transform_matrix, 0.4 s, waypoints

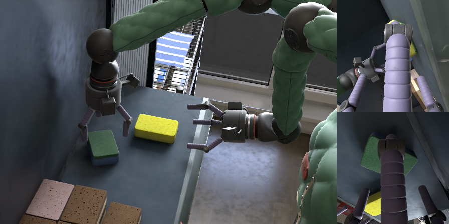R 687 3 63, -1 0 -100, 100 -4 -1, 102. L 485 -98 51, 98 1 -19, -19 0 -98, 102. Camera 417 974 927, 9 -78 -62, -98 -19 9
right matrix: 0.039 0.999 -0.009 0.687 0.999 -0.039 -0.004 0.003 -0.004 -0.009 -1.000 0.063; gripper: 0.102
left matrix: 0.006 -0.194 0.981 0.485 -1.000 -0.001 0.005 -0.098 0.000 -0.981 -0.194 0.051; gripper: 0.102

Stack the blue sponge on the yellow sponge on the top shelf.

right matrix: 0.039 0.999 -0.003 0.689 0.999 -0.039 -0.002 0.004 -0.002 -0.003 -1.000 0.063
left matrix: 0.003 -0.195 0.981 0.492 -1.000 -0.001 0.003 -0.099 0.000 -0.981 -0.195 0.049
